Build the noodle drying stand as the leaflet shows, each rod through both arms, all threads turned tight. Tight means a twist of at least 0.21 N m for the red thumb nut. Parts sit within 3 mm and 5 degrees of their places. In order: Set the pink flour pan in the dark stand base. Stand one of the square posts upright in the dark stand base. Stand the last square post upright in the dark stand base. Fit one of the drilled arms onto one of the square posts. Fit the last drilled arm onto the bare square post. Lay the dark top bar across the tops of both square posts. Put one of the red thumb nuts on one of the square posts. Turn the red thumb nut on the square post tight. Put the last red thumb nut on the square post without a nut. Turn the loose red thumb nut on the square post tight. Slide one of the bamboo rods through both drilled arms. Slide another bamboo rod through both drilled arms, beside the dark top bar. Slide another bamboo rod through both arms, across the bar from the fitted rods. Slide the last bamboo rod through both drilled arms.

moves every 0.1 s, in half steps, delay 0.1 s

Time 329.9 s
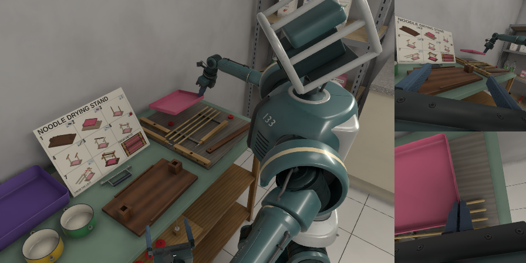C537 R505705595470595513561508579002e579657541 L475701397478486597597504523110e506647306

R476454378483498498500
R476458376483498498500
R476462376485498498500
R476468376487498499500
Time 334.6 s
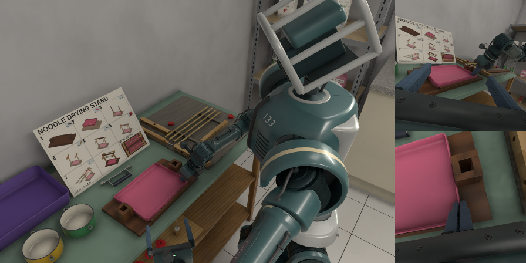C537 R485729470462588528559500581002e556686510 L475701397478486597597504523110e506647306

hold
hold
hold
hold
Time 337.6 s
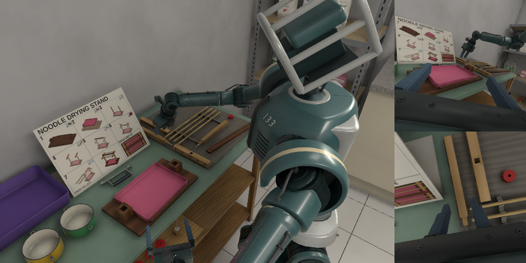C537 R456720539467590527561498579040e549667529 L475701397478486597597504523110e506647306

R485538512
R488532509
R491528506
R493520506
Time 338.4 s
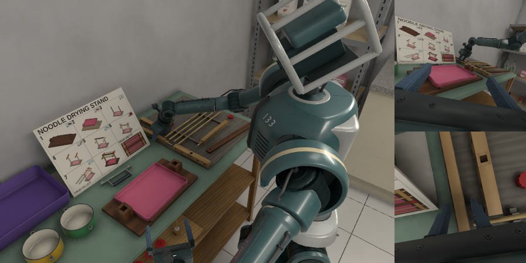C537 R451731542467591527561498579040e544670524 L475701397478486597597504523110e506647306

R500500500500502500460
hold
R500500500500500500500
hold
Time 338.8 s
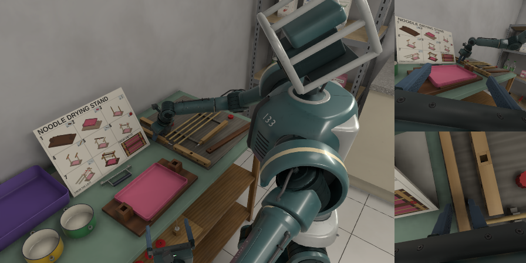C537 R451731542468591527562498579028e544670524 L475701397478486597597504523110e506647306

hold
hold
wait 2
R500466500498502501500
R503430495495506503500
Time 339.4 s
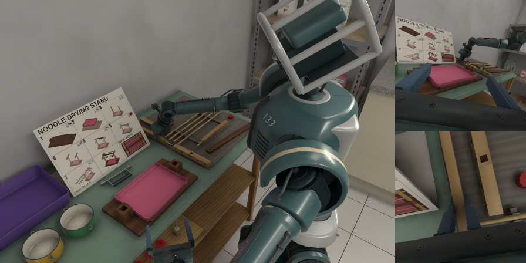C537 R451731542468591527562498579019e544670524 L475701397478486597597504523110e506647306

R509402479486516510500e525478531
R519400456475528517500e535484530
R524406427464536522500
R525420405456540522500
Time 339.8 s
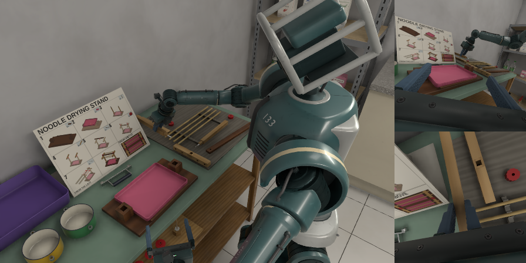C537 R453714537464591523570510571019e548666529 L475701397478486597597504523110e506647306

R516432388452542521500
R508440380449542519500
R498446374447540518500
R492450374444536517500
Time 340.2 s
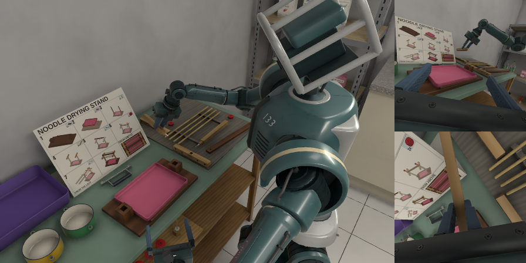C537 R457699516455589505583540539019e553671528 L475701397478486597597504523110e506647306

R486456374441534513500
R479458373438532510500
R473460373437528506500e467536430
R470460376438524502500
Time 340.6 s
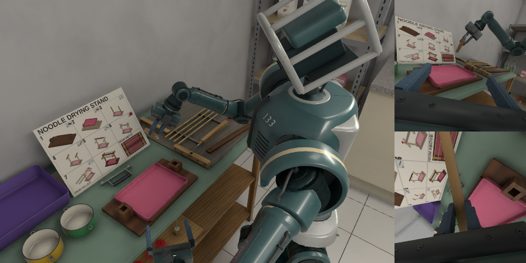C537 R454689489445581482583556496019e549680515 L475701397478486597597504523110e506647306

R466462377440520499500
R463464375439518497500
R459466376440514493500
R455466377442510490500
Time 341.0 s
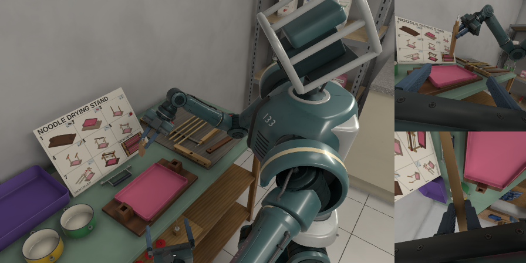C537 R448681462441568458580545460019e541686498 L475701397478486597597504523110e506647306

R454470378443506488500
R452474380447504487500
R456484396455502487500
R464496418464500489500
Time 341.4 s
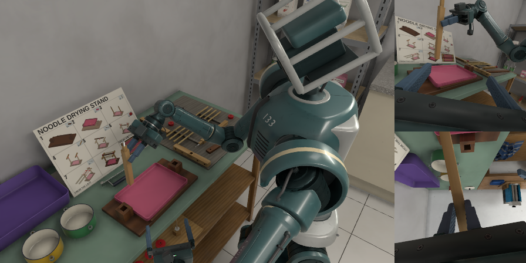C537 R438675436443552436580517443019e533686479 L475701397478486597597504523110e506647306

R477516452477500492500
R489528482489500497500
R497522497496500499500
hold
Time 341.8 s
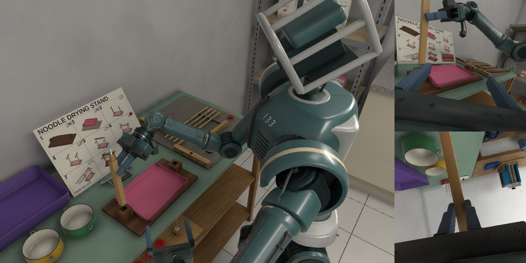C537 R433677424446543427581501441019e531685470 L475701397478486597597504523110e506647306

R501502502
hold
hold
hold
R500502500
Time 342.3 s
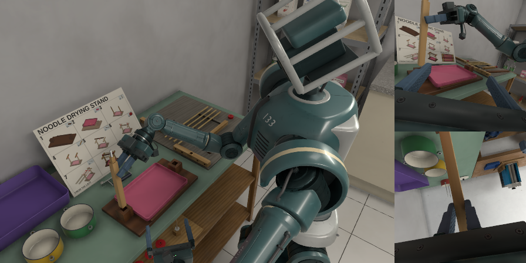C537 R433678424446543427581501441019e531685470 L475701397478486597597504523110e506647306

R499504498502500499500
R499508498
R499510498
R500512500
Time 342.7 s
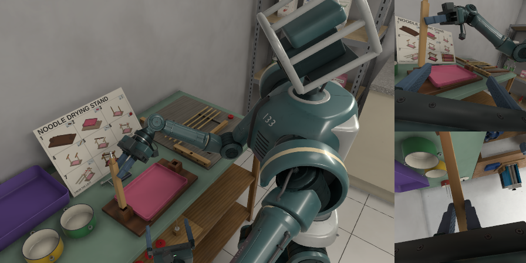C537 R433679424447543427581501441019e531685470 L475701397478486597597504523110e506647306

R500510500
R500510500
R500512500
R500512500
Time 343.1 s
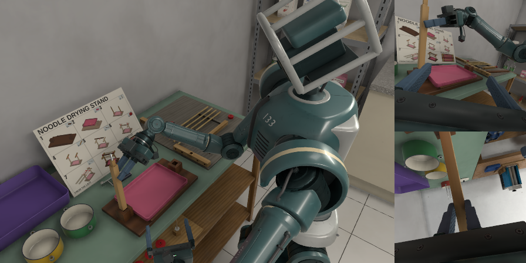C537 R433681424447543427581501441019e532686470 L475701397478486597597504523110e506647306

R500512500
R500512500
R500516500
R500512500
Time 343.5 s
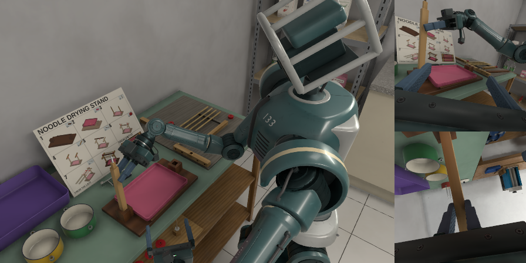C537 R433684424447543427581501441019e533686470 L475701397478486597597504523110e506647306

R500510500
R500510500e502502508
R500512500
R500512500
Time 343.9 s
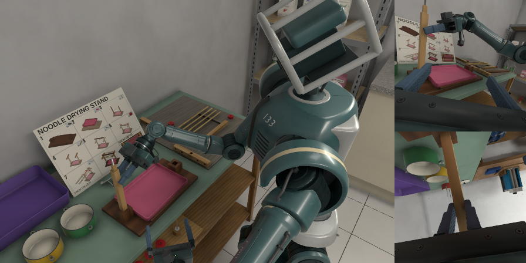C537 R433687424447543427581501441019e534687470 L475701397478486597597504523110e506647306

R500512500
R500510500
R500512500
R500512500
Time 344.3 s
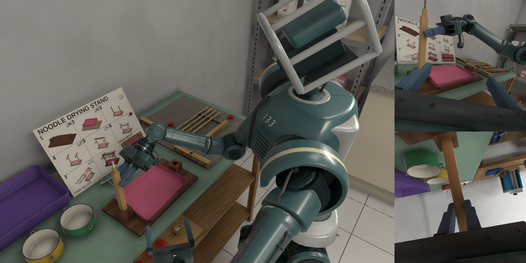C537 R433689424447543427581501441019e534687471 L475701397478486597597504523110e506647306

R500512500
R500510500
R500512500
hold
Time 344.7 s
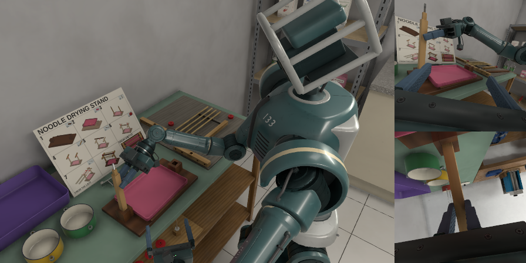C537 R433691424447543427581501441019e535688471 L475701397478486597597504523110e506647306

R500504500
hold
hold
R500500500500500500517
hold
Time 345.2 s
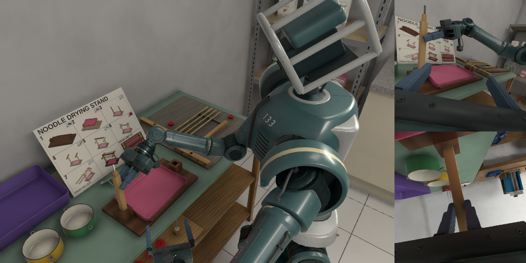C537 R433692424447543427581501441020e535688471 L475701397478486597597504523110e506647306

hold
hold
hold
hold
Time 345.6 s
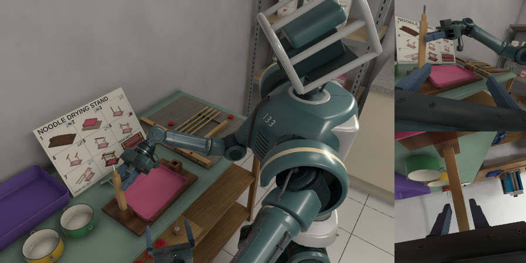C537 R433692424447543427581501441036e535688471 L475701397478486597597504523110e506647306

hold
hold
hold
hold
hold
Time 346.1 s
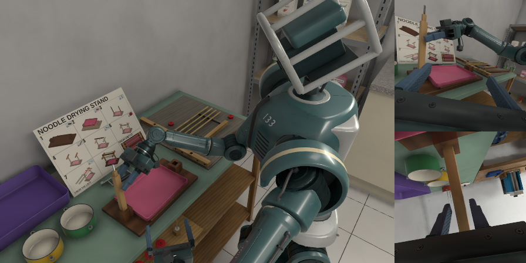C537 R433692424447543427581501441036e535688471 L475701397478486597597504523110e506647306

hold
R518484522
R537472546502498501504
R555472568519492508500
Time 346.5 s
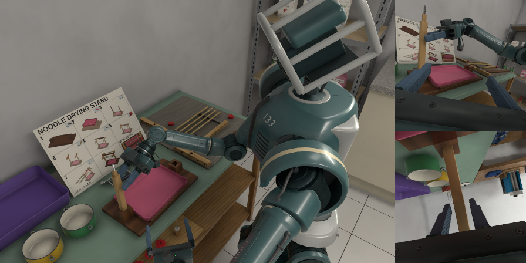C537 R434691426447543427581501441036e536688471 L475701397478486597597504523110e506647306

R566482580537484515500
R574496584553476521500
R576510586562468523500
R576520586564460523500
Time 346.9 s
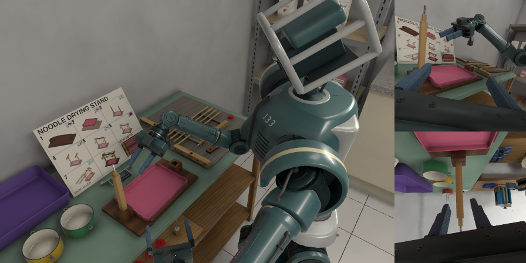C537 R447687442449554433585521452040e543691485 L475701397478486597597504523110e506647306

R574524586565456520500
R572526585565452518500
R570526585564448516500
R567528584563442512500
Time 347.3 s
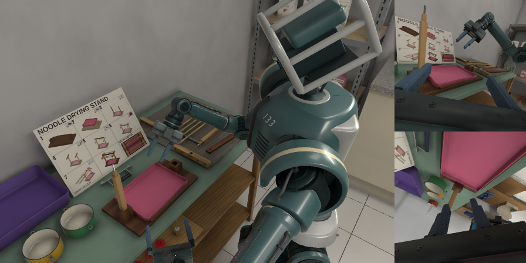C537 R462691460456574449587548495040e550687504 L475701397478486597597504523110e506647306

R565526584562440507500
R563526583556438502500
R561526583553436498500
R561526583550432495500
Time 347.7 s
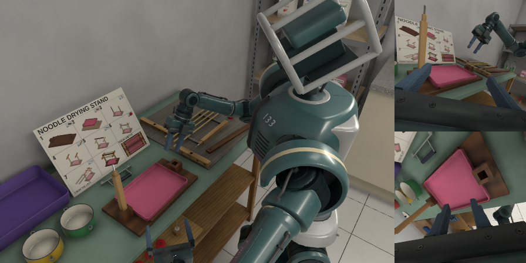C537 R476697478469590468574544551040e557678521 L475701397478486597597504523110e506647306

R561524583547430492500
R559524584544428486500
R560524586541426481500
R558526588536426478500
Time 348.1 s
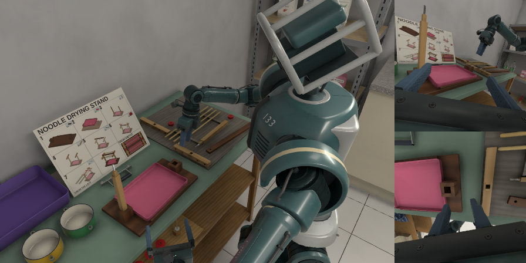C537 R489702496485598489538516591040e563667534 L475701397478486597597504523110e506647306

R556526589533426475500
R554526589527426470500
R554524589524426467500
R553526594519426462500
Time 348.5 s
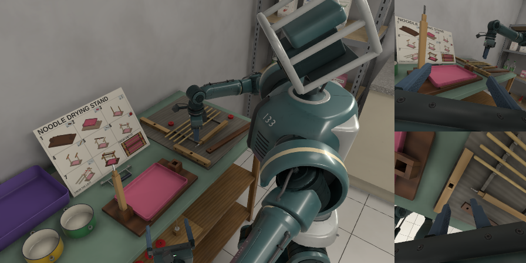C537 R500708515503599510486491599040e567657541 L475701397478486597597504523110e506647306

R550526595515428461500
R544528590510432460500
R538528581507440463500
R527528557503460472500
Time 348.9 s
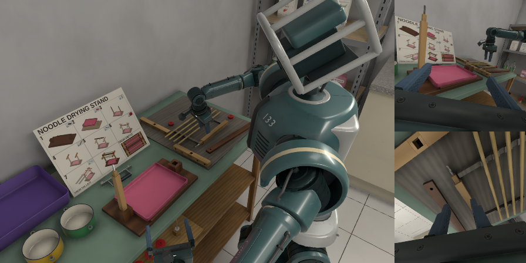C537 R511713534520594527437492577040e570650544 L475701397478486597597504523110e506647306

R517528533502478485500
R507520511
hold
R500500500500500500500
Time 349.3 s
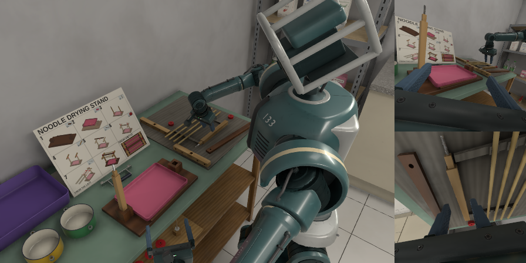C537 R515718543527590533422500563040e570650544 L475701397478486597597504523110e506647306

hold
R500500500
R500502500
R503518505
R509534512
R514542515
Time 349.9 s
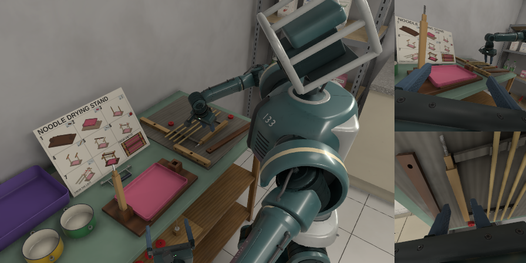C537 R515720543527590533422500563040e570650544 L475701397478486597597504523110e506647306

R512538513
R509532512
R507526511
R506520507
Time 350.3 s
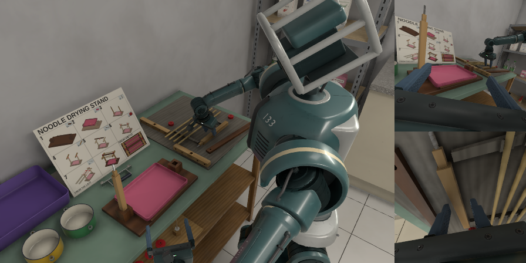C537 R518728546527590533422500563040e572651544 L475701397478486597597504523110e506647306

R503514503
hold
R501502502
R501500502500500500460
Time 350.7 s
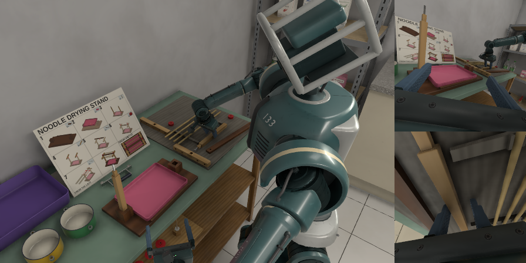C537 R519731547527590533422501562040e572652543 L475701397478486597597504523110e506647306

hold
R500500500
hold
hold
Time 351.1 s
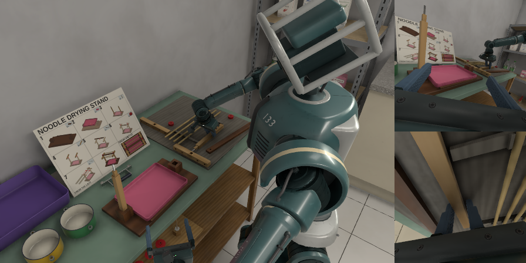C537 R519731547527590533422501563021e572652543 L475701397478486597597504523110e506647306

hold
hold
hold
R499466498
R497432495495500503500
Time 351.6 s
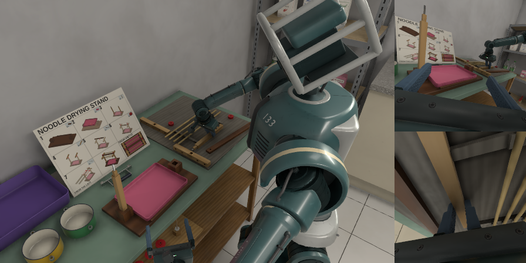C537 R519731547527590533422501562019e572652543 L475701397478486597597504523110e506647306

R484410479483500513500
R470410458471500522500
R458416441462500529500
R453424430458500530500
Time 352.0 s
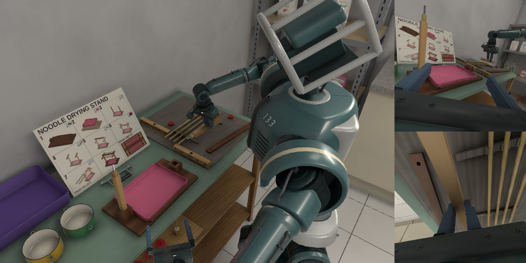C537 R514713541517597520422501562019e576642547 L475701397478486597597504523110e506647306

R449432424457500532500
R447436423457500534500
R447442423455498534500
R445446423455498534500
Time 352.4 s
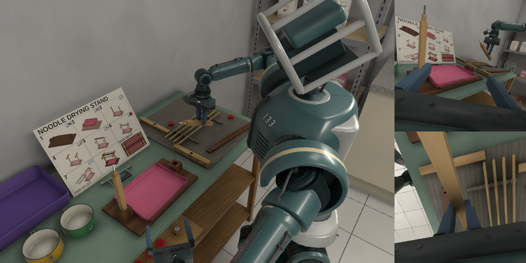C537 R504698526494599489422502562019e579633549 L475701397478486597597504523110e506647306

R444450422455500534500
R446452421455500534500
R446456421456498536500
R444458420456498536500
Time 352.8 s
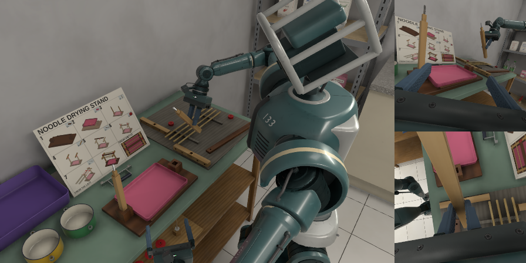C537 R493688509471587459421502561019e581629549 L475701397478486597597504523110e506647306

R441462418456500536500
R443468418458500536500
R447482423459500533500e484566488
R456496433464500530500e485576481
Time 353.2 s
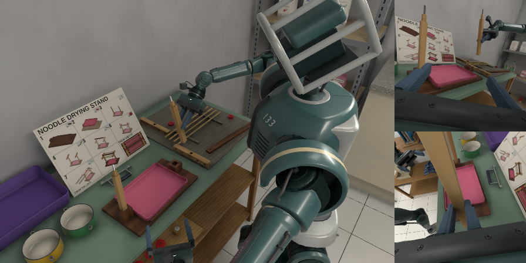C537 R481681492452560436420500560019e580636548 L475701397478486597597504523110e506647306

R470514458475500521500e491566480
R487528481487500512500
R497522497
hold
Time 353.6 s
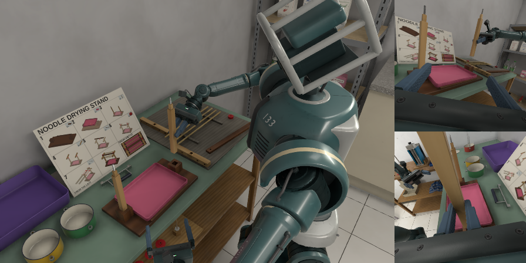C537 R476684484446543428420499560019e577650544 L475701397478486597597504523110e506647306

R500500500500500500500
hold
R500504500
R500524500
R500546500
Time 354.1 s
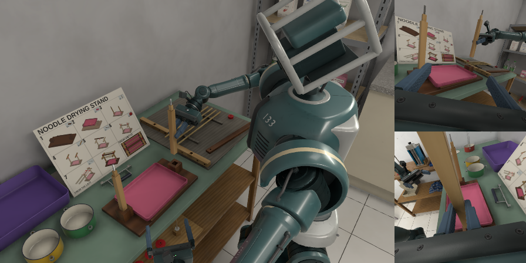C537 R476685484446543428420499560019e578651544 L475701397478486597597504523110e506647306

R500552500
R501546502
R500526500
R500510500
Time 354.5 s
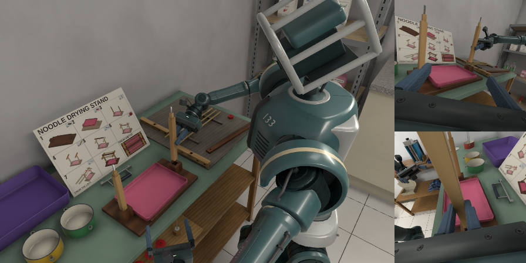C537 R476695484446543427420499559019e578657541 L475701397478486597597504523110e506647306

hold
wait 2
R500502500
R500506500
R500510500499500498500
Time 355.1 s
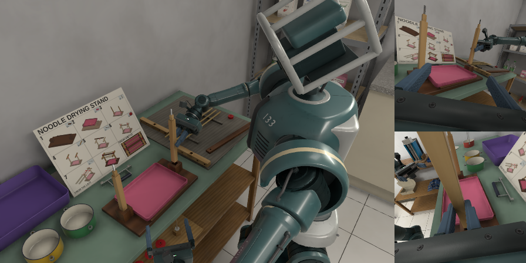C537 R476696484446543428420499560019e578657541 L475701397478486597597504523110e506647306

R500512500
R500512500
R502512499
R502512499
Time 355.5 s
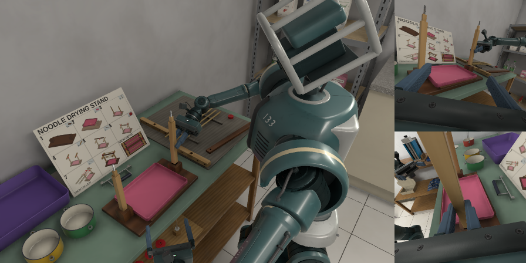C537 R476698484446543427420500559019e577659540 L475701397478486597597504523110e506647306

R500512500
R500512500
R500512500
R500510500
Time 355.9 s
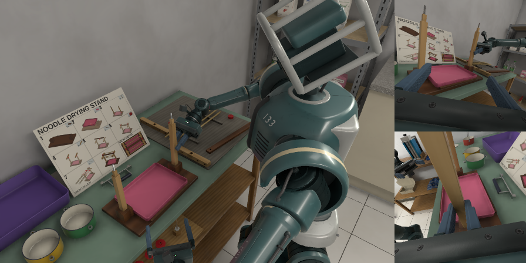C537 R476701484446543427420500559019e578660539 L475701397478486597597504523110e506647306

R500510500
R500512500
R500512500
R500512500
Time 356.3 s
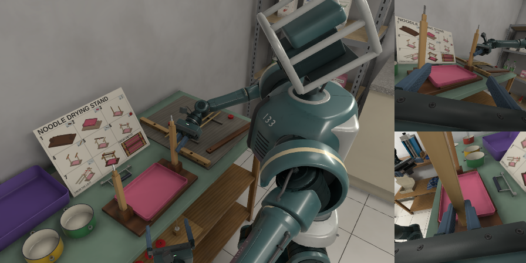C537 R476703484447543427420500559019e577662538 L475701397478486597597504523110e506647306

R500512500
R500512500
R500512500
R500512500
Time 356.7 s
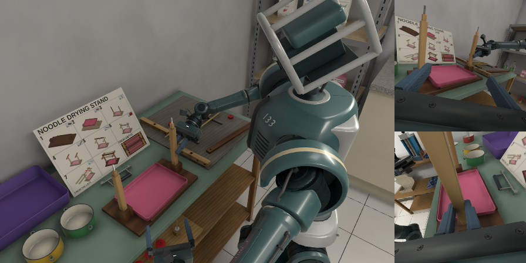C537 R476706484447543427420500559019e577663537 L475701397478486597597504523110e506647306

R500512500
R500510500
R500510500
R500512500
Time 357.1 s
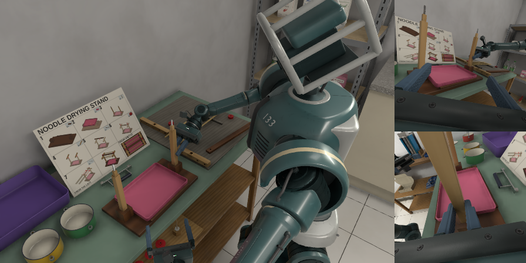C537 R476708484447543427420500559019e577665536 L475701397478486597597504523110e506647306

hold
R500504500
hold
hold
R500500500500500500517
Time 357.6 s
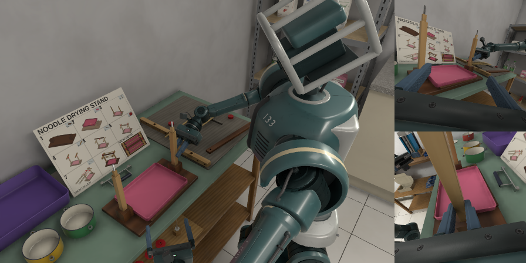C537 R476710484447543427420500559019e577666536 L475701397478486597597504523110e506647306

hold
hold
hold
hold
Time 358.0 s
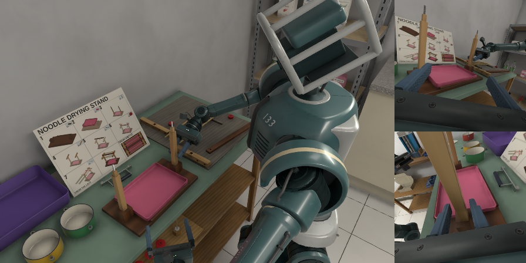C537 R476710484447543427419500559036e577666536 L475701397478486597597504523110e506647306

hold
hold
hold
hold
